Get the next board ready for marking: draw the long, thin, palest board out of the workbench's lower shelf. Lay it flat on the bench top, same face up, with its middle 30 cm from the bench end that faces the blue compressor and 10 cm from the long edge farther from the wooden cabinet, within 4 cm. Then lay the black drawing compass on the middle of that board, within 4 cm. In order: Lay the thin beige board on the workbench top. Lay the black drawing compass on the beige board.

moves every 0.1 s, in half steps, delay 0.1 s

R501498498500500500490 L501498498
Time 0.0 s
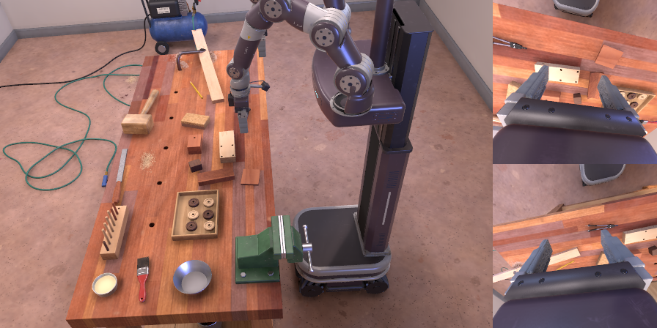C543 R499723664501600500500500400094e536608647 L477745575500600500500500400094e512629561

R505498491500494500500 L507490485
R511500478501486498500 L514476462
R517502464501478498500 L519458440
R520502454503470497500 L524448421
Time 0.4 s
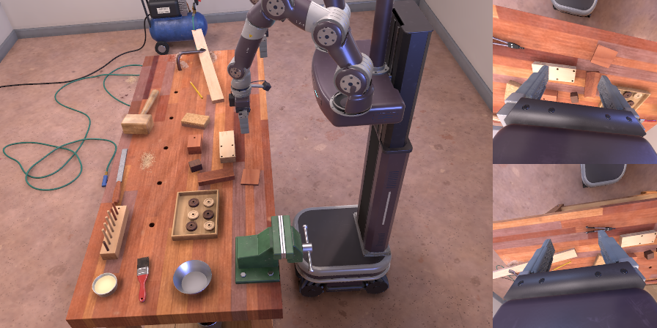C543 R500723661502600501507501400084e536608646 L479742570500600500500500400094e513626558

R521502453503466497500 L528442411
R521504453503466497500 L528440411
R520504451501466498500 L528440411
R519504453500466497500 L529444409
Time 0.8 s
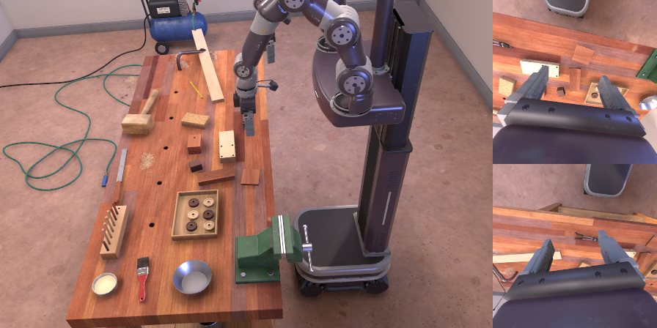C543 R504724651503600504532503405084e538607641 L484729551499600501500501400094e523616547

R520504454501466496500 L530446408
R521504453503466497500 L533448408
R523504451501466498500 L537452406
R520502451501466498500 L540456406
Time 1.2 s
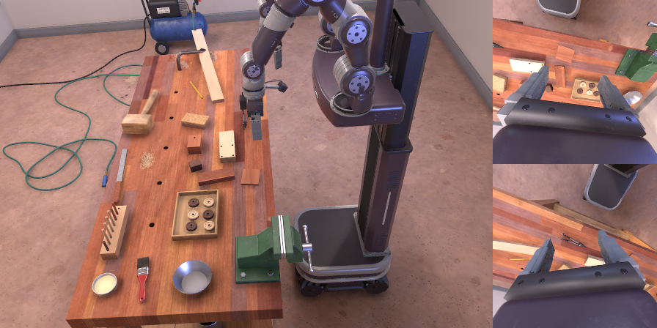C543 R508725641504600507555503417084e539607636 L491718532499600501500501400094e535609537

R520502451501466498500 L543458405
R519504453501466498500e511502475 L547462406
R520506454504466498500e511504475 L550466409
R520504454504466498500e509502474 L556466408
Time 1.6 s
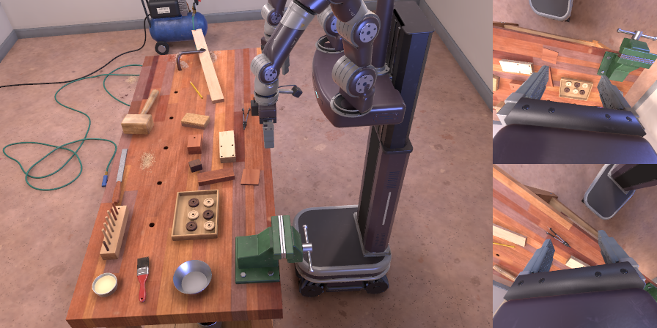C543 R512726630503599510575504434084e541607630 L500710511499600501500501400094e545605532

R519504453501466498500e506500477 L562468414
R517504454501466498500e505502475 L566470417
R517504454501466498500e506502474 L576474425
R517504454501468498500e506502474 L582476436
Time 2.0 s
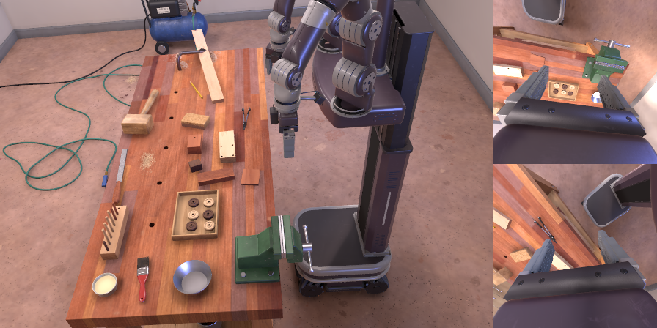C543 R515727620501599514589506456084e543607625 L513703493499600501500501400094e553604529

R519506453503466500500e507504472 L594480450e530488504
R519506453502466501500 L605486465500500497500e529486512
R517504452500466500500 L608490480e530490520
R516504456501468498500 L607494493e528492526
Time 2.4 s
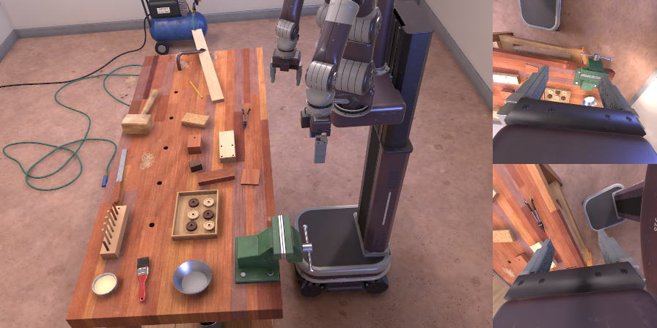C543 R519728609497599517598507480084e544608619 L534700483498600501500501400094e560601530

R513504459502470501500 L598496501e522494526
R511504465502474501500 L584496505e515496523
R508502478500484500500 L557498506e508498515
R502500491498494499500 L526498503e503498505
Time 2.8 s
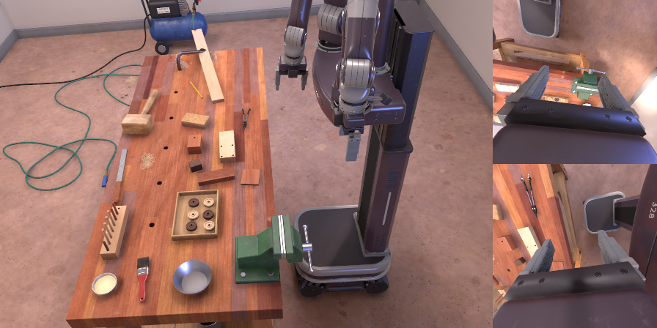C543 R522729601492598518600507501084e546609613 L553699483498600501500501400094e565600536

L506498502e502500501
Le502500501
hold
hold
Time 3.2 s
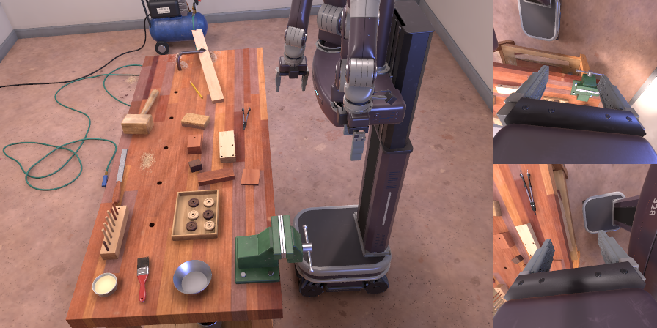C543 R522729600493598517600507502084e546609612 L555699483500600500500500400094e565600537

hold
R500498503
L500498503
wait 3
R500502503
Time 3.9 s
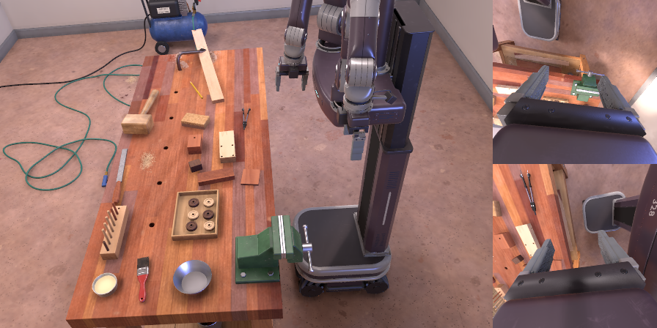C543 R522729600493598517600507502084e546609612 L555699483500600501500501400094e565600537

R500506503e503510503 L502504501e500504500
R502514501e505516504 L500512503e500512500
R502520501e503522503 L500520503e500522500
R499526502e500526500 L499526502e500528500
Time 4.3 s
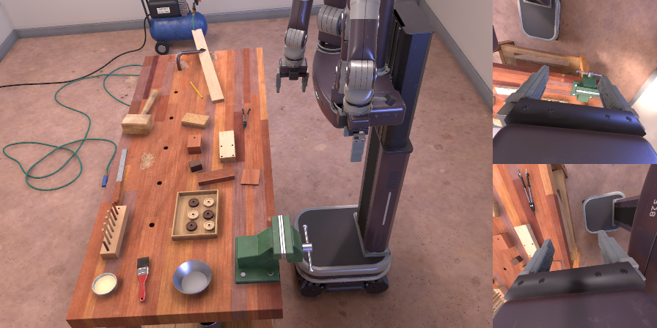C543 R522731600493598517600507502084e546611613 L555701483500600501500501400094e565601536

R499534502e497532497 L499532502e500532497
R499540502e495536493 L499540502e499532494
R500540503e495536493 L502540501e498532493
R500532503e498532499 L502532501e500530497
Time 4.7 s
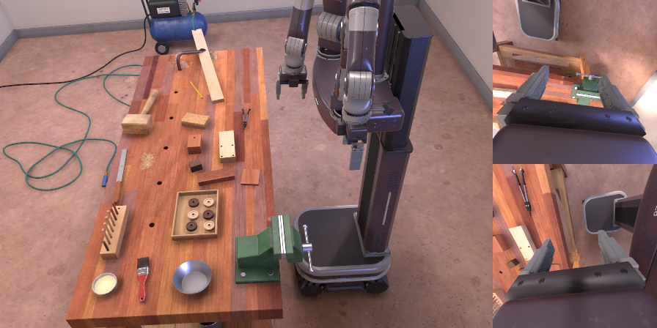C543 R522739600493598517600507502084e545618612 L555709483500600500500500400094e565608536

R502530501e500530500 L500530503e500530500
R502530501e500532500 L500530503e500530500
R500530503e500532500 L500528503e502530501
R499526502e502528501 L500526503e500530503
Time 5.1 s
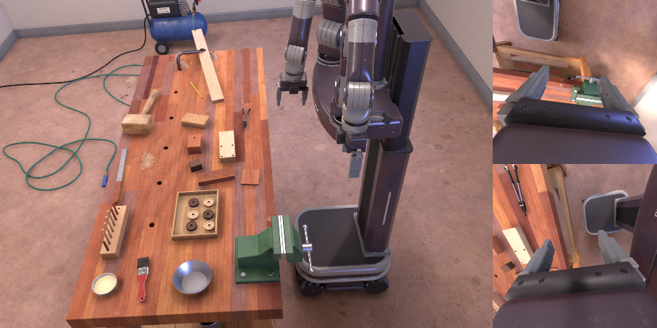C543 R522746600493598517600507502084e545625611 L555716483500600501500501400094e565615535

R499528502e502530501 L500528503e500530503
R500532503e500532500 L500530503e500530500
R500530503e500530500 L499528502e500530500
R502526501e502528501 L499526502e502530501
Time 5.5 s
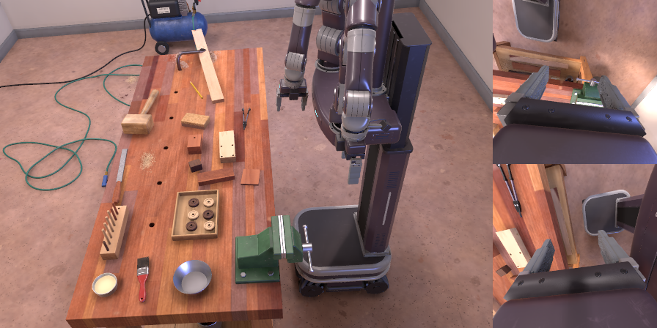C543 R522753601493598517600507502084e545632612 L555723483500600501500501400094e565621535

R502530501e500530500 L500530503e500530500
R499532502e498532499 L500532503e500530500
R499530502e500530500 L500528500e500530500
R500528503e502530501 L500528500e502530501
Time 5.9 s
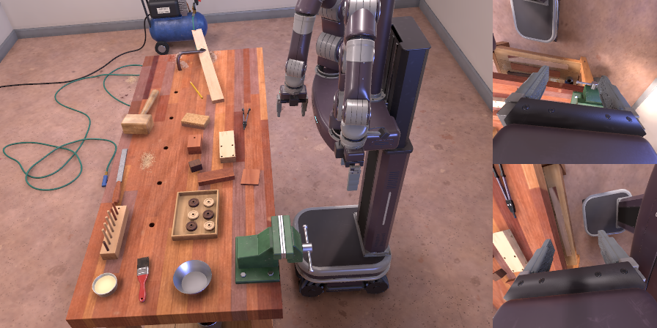C543 R522760600493598517600507502084e545638611 L555730483500600501500501400094e565628535

R500528503e502530501 L500528503e502530501
R500530500e500530500 L500528503e502530501
R500530500e500530500 L500528503e500530500
R500530503e500530500 L500530503e500530500
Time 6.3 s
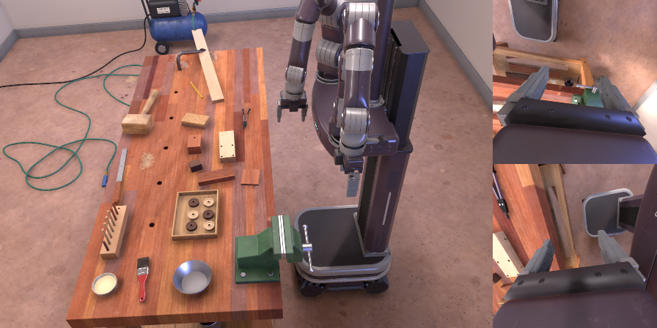C543 R522766600493598517600507502084e545645612 L555736483500600500500500400094e565635535

R500530503e500530500 L499530502e500530500
R499530502e498530499 L500530500e500530500
R500530500e498532499 L502530501e500530500
R502528501e503530503 L500526503e500530503
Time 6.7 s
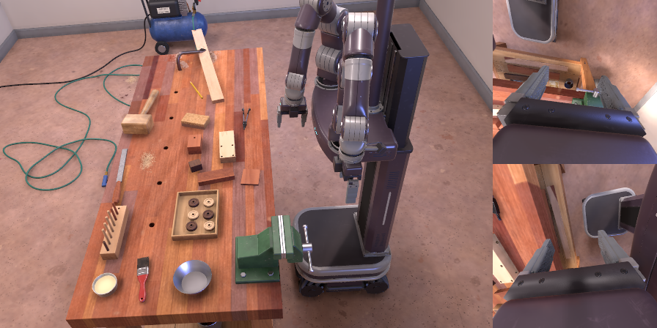C543 R522773600493598517600507502084e545651611 L555743483500600501500501400094e565641535

R500528503e503530503 L500526503e500530503
R500530503e500530500 L500528503e500530500
R499530502e498530499 L499530502e500530500
R500530500e498530499 L500530500e500530500
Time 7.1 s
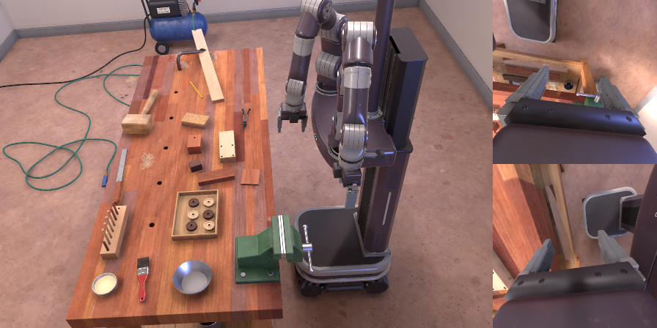C543 R522779601493598517600507502084e545658612 L555749483500600501500501400094e565648535

R502530501e500532500 L500530500e500532500
R500530503e502532501 L500530503e500532500
R499530502e500532500 L500528503e502530501
R499530502e500530500 L500528503e500530500
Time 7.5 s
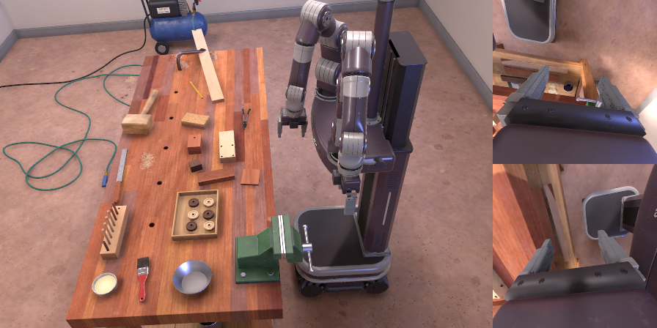C543 R522786601493598517600507502084e545665612 L555756483500600501500501400094e565655535

R502530501e500530500 L499528502e500530500
R502528501e500530500 L499528502e500530500
R499528502e500530500 L502528501e500530500
R499528502e500530500 L502528501e500530500
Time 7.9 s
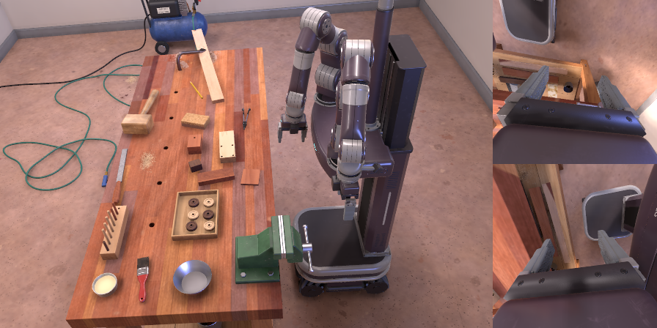C543 R522793601493598517600507502084e545671612 L555763483500600501500501400094e565661535

R502528501e502530501 L500528503e500530500
R502532501e500532500 L499530502e500530500
R499530502e500530500 L499530502e500530500
R499530502e498530499 L500530500e500530500
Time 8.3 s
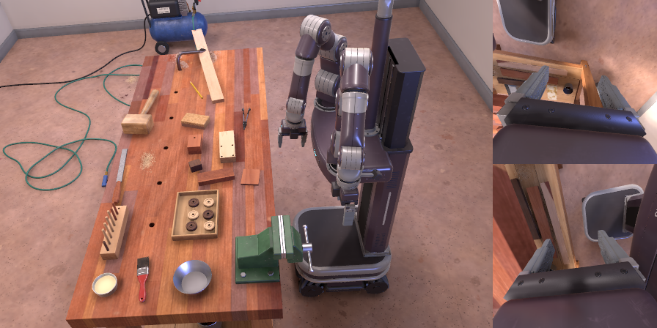C543 R522799601493598517600507502084e545678612 L555769483500600501500501400094e565668535

R502530501e498530499 L502530501e500530500
R502528501e502530501 L500526503e500530503
R499526502e502528501 L500526503e500530503
R499530502e500532500 L500530503e500530500
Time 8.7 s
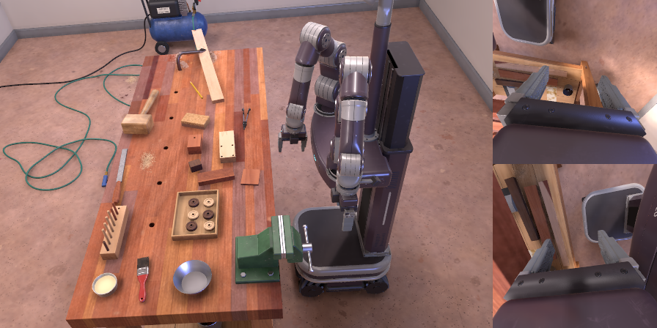C543 R522806601493598517600507502084e545686612 L555777483500600501500501400094e565676535

R500530503e500532500 L500530500e500530500
R502530501e500530500 L500528500e500530500
R500530500e500530500 L499528502e502530501
R500530500e498532499 L500530503e500530500
